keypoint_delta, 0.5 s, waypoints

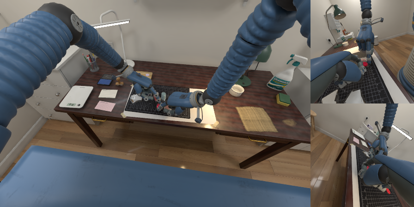R 121 689 495, -2 99 13, -83 -9 55, 0, tips 56 124 151, 51 174 194, 9 64 103, -19 60 95. L -69 682 602, 9 96 -28, -100 9 1, 0, tips 56 -124 151, 49 -177 193, 9 -65 103, -18 -60 95. Camera 704, 0 76 65, 100 0 0

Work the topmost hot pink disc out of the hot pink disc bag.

R501494508500500501500500501t500500500i499502499m500500500r500500500 L500503496499500500499501500t500500500i501502500m500500500r500500500
